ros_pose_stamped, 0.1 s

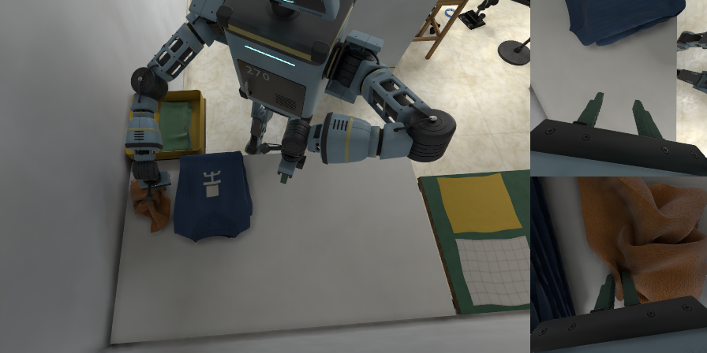R 565 -285 34, 5 -7 -100, 65 -76 9, 14. L 354 194 290, 13 1 -99, -98 -11 -13, 52. Base. Camera 679 267 1114, -32 -15 -94, -45 89 1
right_pose: {position: {x: 0.5646, y: -0.2851, z: 0.0343}, orientation: {x: 0.937, y: 0.346, z: 0.009, w: 0.043}}
right_gripper: {position: 0.0143}
left_pose: {position: {x: 0.3543, y: 0.1937, z: 0.2895}, orientation: {x: -0.745, y: 0.664, z: -0.044, w: 0.048}}
left_gripper: {position: 0.0520}
base: {forward: 0.0000, left: 0.0000, turn_left: 0.000}

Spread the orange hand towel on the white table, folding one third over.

right_pose: {position: {x: 0.5656, y: -0.2866, z: 0.0302}, orientation: {x: 0.937, y: 0.347, z: 0.005, w: 0.040}}
right_gripper: {position: 0.0103}
left_pose: {position: {x: 0.3549, y: 0.1933, z: 0.2895}, orientation: {x: -0.745, y: 0.664, z: -0.044, w: 0.048}}
